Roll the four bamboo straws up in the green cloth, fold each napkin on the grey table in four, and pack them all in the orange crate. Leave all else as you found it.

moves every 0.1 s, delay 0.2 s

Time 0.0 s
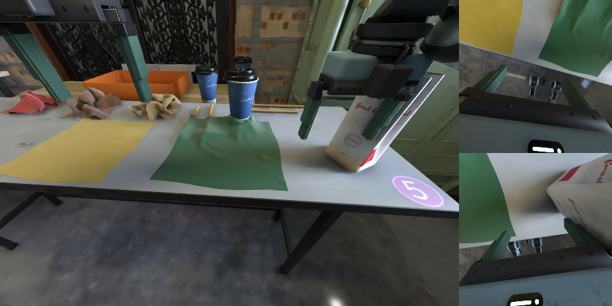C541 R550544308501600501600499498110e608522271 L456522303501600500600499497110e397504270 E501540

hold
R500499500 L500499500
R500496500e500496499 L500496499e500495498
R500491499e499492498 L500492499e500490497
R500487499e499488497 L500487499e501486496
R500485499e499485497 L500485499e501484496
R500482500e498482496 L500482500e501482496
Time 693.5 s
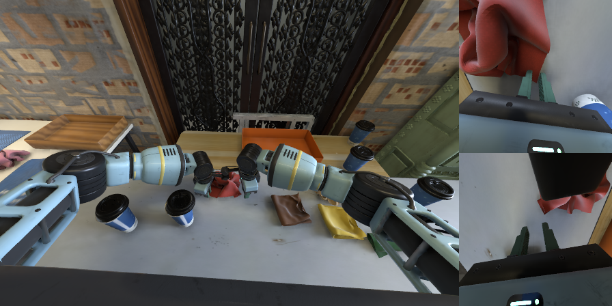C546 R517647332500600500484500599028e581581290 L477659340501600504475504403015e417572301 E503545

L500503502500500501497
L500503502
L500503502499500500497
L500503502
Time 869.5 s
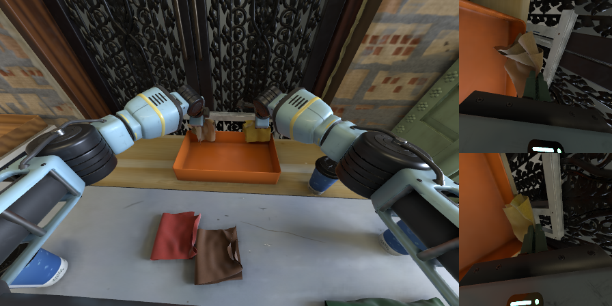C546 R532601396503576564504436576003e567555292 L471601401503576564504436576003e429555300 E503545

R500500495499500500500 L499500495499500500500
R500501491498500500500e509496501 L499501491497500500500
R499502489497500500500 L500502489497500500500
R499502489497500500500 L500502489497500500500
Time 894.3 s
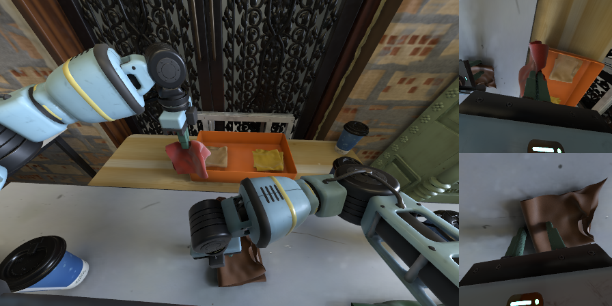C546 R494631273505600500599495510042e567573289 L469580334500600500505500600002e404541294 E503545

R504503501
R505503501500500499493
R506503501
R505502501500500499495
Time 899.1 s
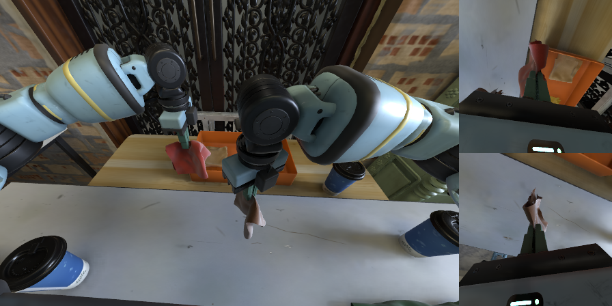C546 R512584294500600500586500551002e588540289 L469580334500600500505500600002e404541294 E503545

R506496516500484500500
R506496516500484500500
R507497519501483500500
R508498522501482500500
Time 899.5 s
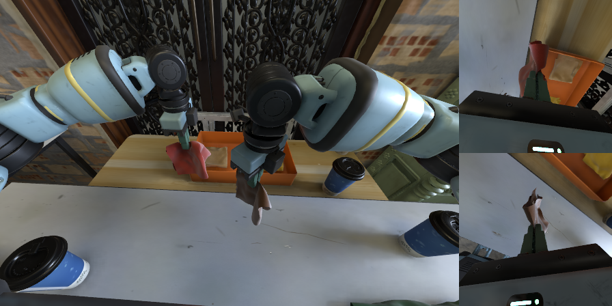C546 R515582301500600499571500570002e590540288 L469581334500600500505500600002e404541294 E503545

R507499523500482500500
R507499523500482500500
R506499523500481500500
R507499522501481500500
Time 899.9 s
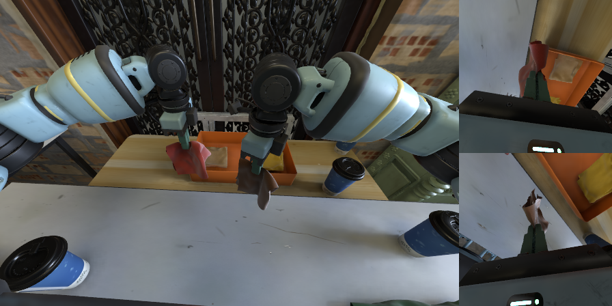C546 R518581309500600500553500585002e591541288 L469580334500600500505500600002e404541294 E503545

R507499522501482500500
R507498523500482500500
R507499523500481500500
R507499521501483500500
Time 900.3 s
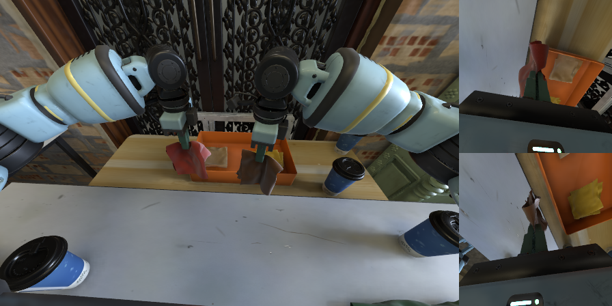C546 R521581320500600500525500597002e590541288 L469580334500600500505500600002e404541294 E503545

R504499513501490500500
hold
R500500500500499500500 L500500500
hold
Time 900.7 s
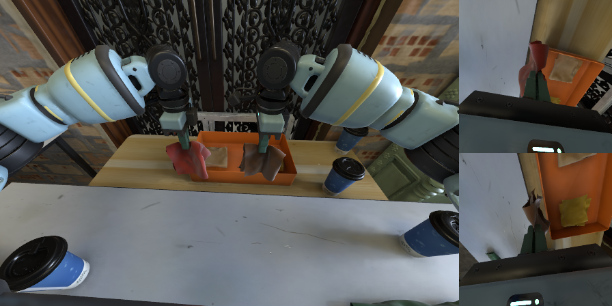C546 R524580327500600500506500600002e589541289 L469580334500600500505500600002e404541294 E503545

hold
hold
hold
hold
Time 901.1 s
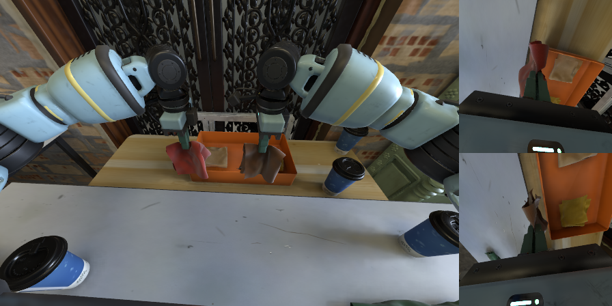C546 R524580327500600500505500600002e589541289 L469580334500600500505500600002e404541294 E503545

hold
hold
hold
hold
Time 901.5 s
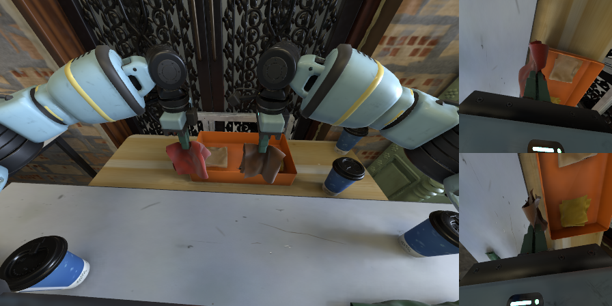C546 R524580327500600500505500600002e589541289 L469580334500600500505500600002e404541294 E503545

hold
hold
hold
hold
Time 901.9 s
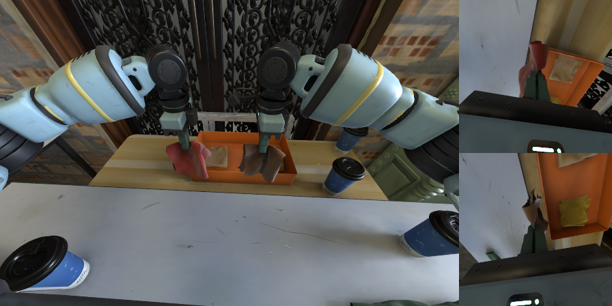C546 R524580327500600500505500600002e589541289 L469580334500600500505500600002e404541294 E503545

hold
hold
hold
hold
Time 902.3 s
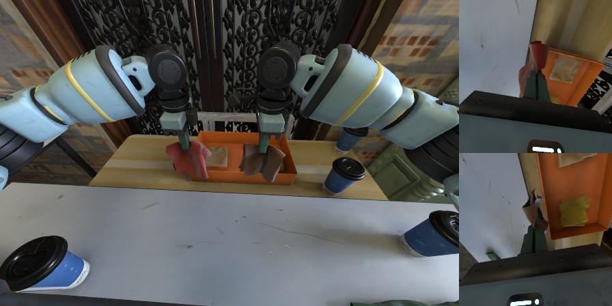C546 R524580327500600500505500600002e589541289 L469580334500600500505500600002e404541294 E503545

hold
hold
hold
hold
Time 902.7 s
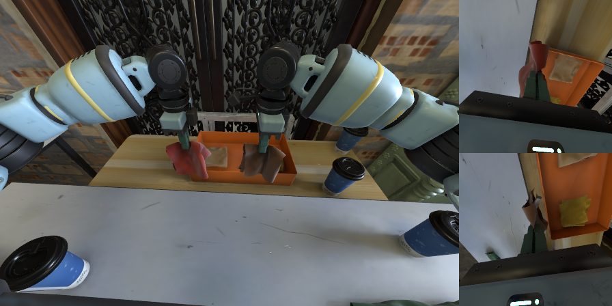C546 R524580327500600500505500600002e589541289 L469580334500600500505500600002e404541294 E503545

R492500519505500500500e490495503
R485500538510500500500e480492505
R482500545513500499500
R482498546514500499500
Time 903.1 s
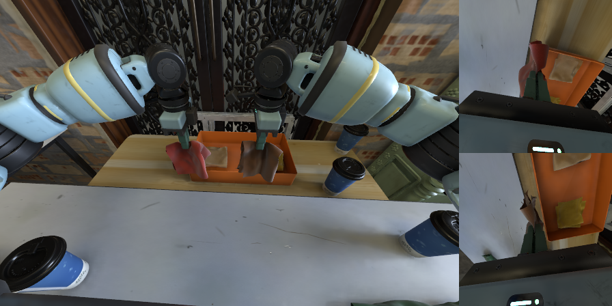C546 R521580333500600504505496600002e587540289 L469580334499600500505500600002e404541294 E503545

R483500545513500500500
R484500545513499500500
R491503541514499499500
R498505537514500499500
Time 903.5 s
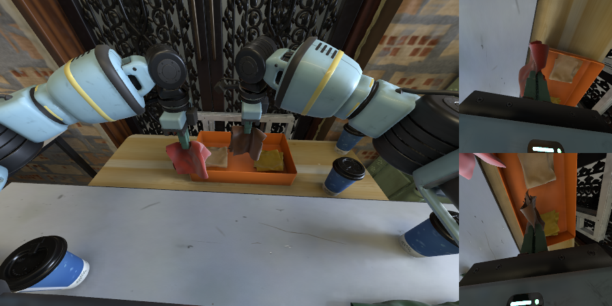C546 R514580352501597522505478597002e575538292 L469580334500600500505500600002e404541294 E503545

R502507536513500500500
R502507536513500500500e492503501
R502507535513500499500
R502506534513500499500
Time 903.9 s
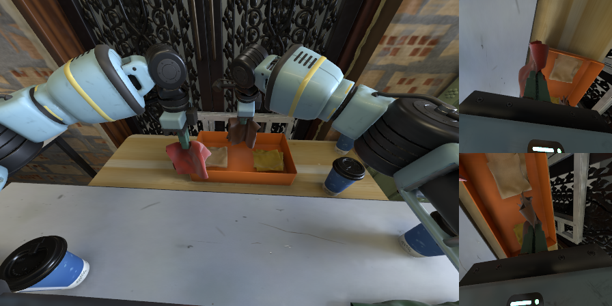C546 R513582366502592538504462592002e568540293 L469580334500600500505500600002e404541294 E503545

R502512533512500500500
R502519531510500500500
R502522529509500499500
R501521527509500499500
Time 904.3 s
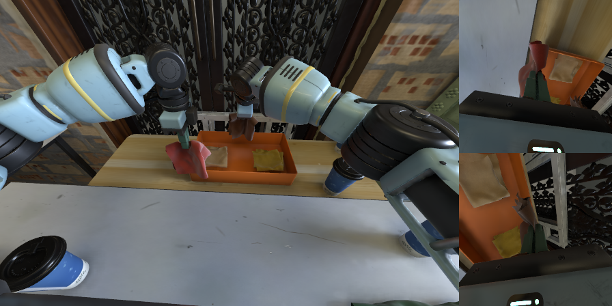C546 R514586382502583555504445583002e563542293 L469580334500600500505500600002e404541294 E503545

R501518517
R501515507
R501512502501500500500
R500512501
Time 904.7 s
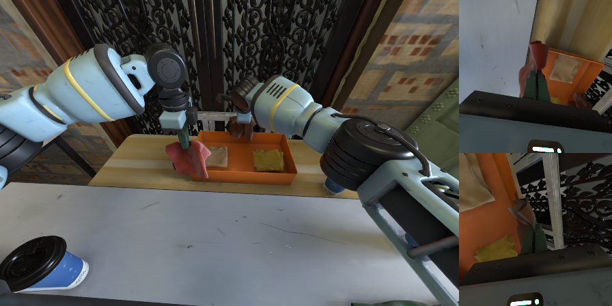C546 R514594391503578562503438578002e556549293 L469580334500600500505500600002e405541294 E503545

R500513501
R500512501
R500507500
hold
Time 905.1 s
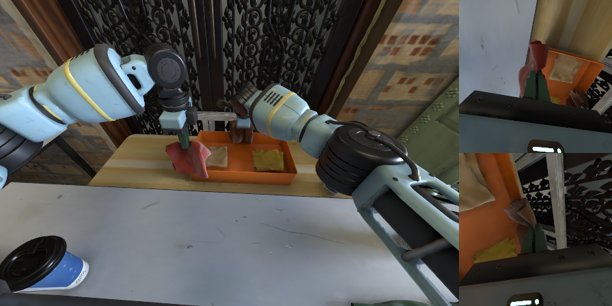C546 R514599392503578563503437578002e555552293 L469580334500600500505500600002e404541294 E503545

hold
hold
hold
hold
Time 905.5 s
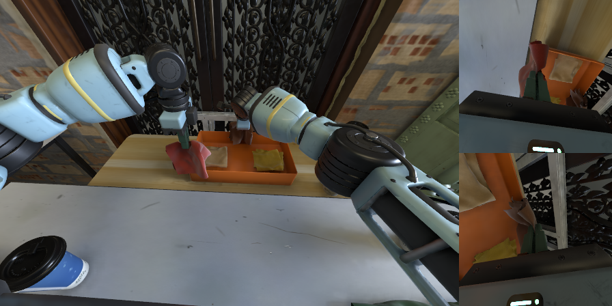C546 R514601392503578563503437578002e555553293 L469580334500600500505500600002e404541294 E503545

R499504494498501500500
R498508487497501500500
R498511484496500500500
R499511484495500500500e511500500
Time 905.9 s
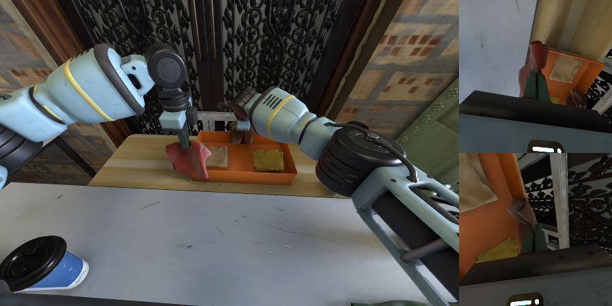C546 R514602390503579561504439579002e555553293 L469580334500600500505500600002e404541294 E503545

R498514483493500501500
R499517482492500500500
R499519482492499500500
R499518482492499501500
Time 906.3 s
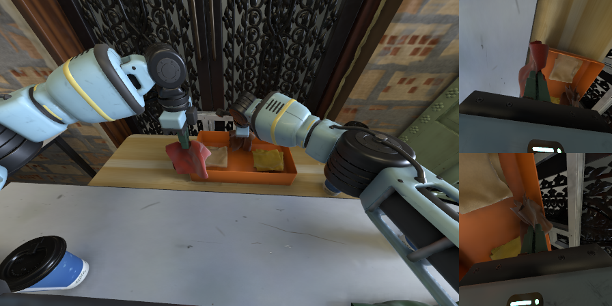C546 R513608382503584554505446584002e560554293 L469580334500600500505500600002e404541294 E503545

R499520481490500501500
R499522481489500500500
R499521481489500500500
R499521481488500501500
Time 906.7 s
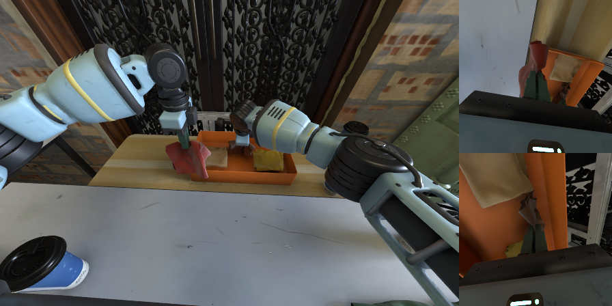C546 R513615375502590544504456590002e561557292 L469580334500600500505500600002e404541294 E503545

R499518484489500501500
R499515487491500500500
R499514488492500500500
R500514488493500500500
